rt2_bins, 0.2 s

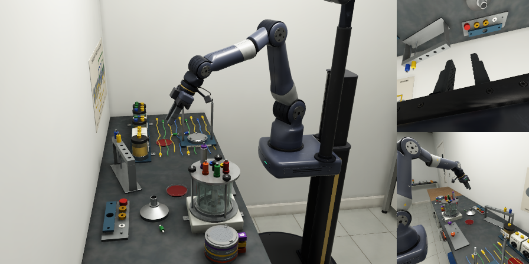R 596 194 1190, 51 5 -86, -10 99 0, 30. Base. Camera 674 1534 1713, -12 -91 -39, -99 13 0

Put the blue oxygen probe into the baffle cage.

0 150 99 123 128 126 133 186 128 128 128
